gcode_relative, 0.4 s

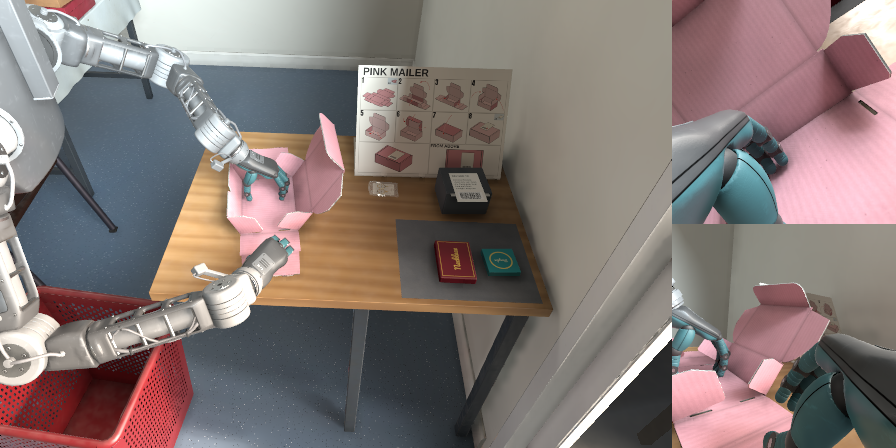R 498 -226 59, 6 67 -74, 78 43 46, 30, tips 15 24 124, 21 69 125, 4 69 125, -12 70 122. L 518 23 17, 1 -1 -100, -100 7 -1, 69, tips 14 -2 124, 21 -87 125, 4 -86 125, -12 -89 122. Base. Camera 489 -960 861, 16 70 -70, 98 -20 2

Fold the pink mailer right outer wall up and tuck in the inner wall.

T1 G91 G1 X-3.2 Y-17.1 Z0.9 A-2.0 B-14.7 C16.8 S30.9
T1 M100 (thumb) 0.1 -1.3 0.1
T1 M100 (index) 0.0 1.5 0.0
T2 G91 G1 X0.0 Y0.0 Z0.0 A0.0 B0.0 C0.0 S67.0
